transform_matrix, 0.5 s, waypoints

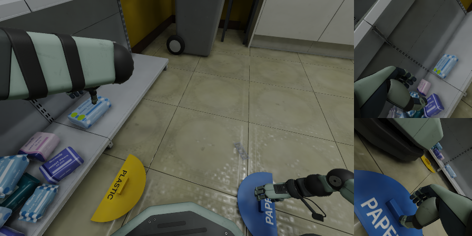R 265 -394 83, 0 0 -100, 25 97 0, 43, tips 13 11 104, 17 67 105, 3 67 105, -10 68 102. L 518 230 480, 13 22 -97, -55 -80 -25, 44, tips 13 -11 104, 17 -67 105, 4 -68 106, -11 -68 102. Base. Head -6 48. Camera 130 -9 784, 67 -7 -74, -10 -99 0
right matrix: -0.967 0.253 -0.005 0.265 0.253 0.967 0.002 -0.394 0.005 0.001 -1.000 0.083; gripper: 0.043; thumb: 0.013 0.011 0.104; index: 0.017 0.067 0.105; middle: 0.003 0.067 0.105; ring: -0.010 0.068 0.102
left matrix: 0.826 -0.548 0.131 0.518 -0.564 -0.797 0.216 0.230 -0.014 -0.252 -0.968 0.480; gripper: 0.044; thumb: 0.013 -0.011 0.104; index: 0.017 -0.067 0.105; middle: 0.004 -0.068 0.106; ring: -0.011 -0.068 0.102
base: 0.000 0.000 0.000
head: -0.103 0.836

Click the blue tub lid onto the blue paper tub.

right matrix: -0.970 0.244 -0.006 0.267 0.244 0.970 0.004 -0.396 0.007 0.002 -1.000 0.039; gripper: 0.027; thumb: 0.013 0.019 0.104; index: 0.017 0.058 0.105; middle: 0.003 0.057 0.105; ring: -0.010 0.058 0.102
left matrix: 0.826 -0.548 0.131 0.518 -0.564 -0.797 0.216 0.229 -0.014 -0.252 -0.968 0.480
head: -0.105 0.837
